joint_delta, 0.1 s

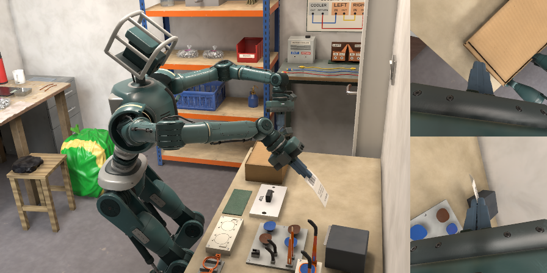R joints 118 50 -123 90 -113 53 -26, 645 -347 194, 69 -17 -70, 68 -18 71, 0. L joints 95 36 -93 73 109 -78 -29, 567 162 129, 2 -34 -94, -90 -41 13, 0. Torso joints 321. Base. Camera 542 -1665 940, -15 90 -42, 99 14 -6

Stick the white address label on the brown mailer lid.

R505469509563473544585500 L500500500500500501500504 B500500500
